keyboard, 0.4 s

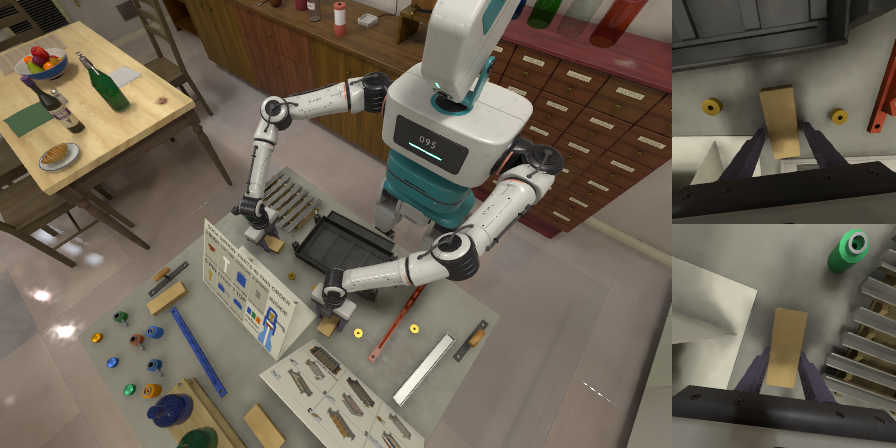R -297 972 489, -1 100 0, 49 0 87, 49. L -62 966 195, -11 98 -17, 84 0 -54, 72. Base. Camera 986, -4 86 51, 100 5 0

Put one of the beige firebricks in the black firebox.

R> x10 L> f1 w1 x40
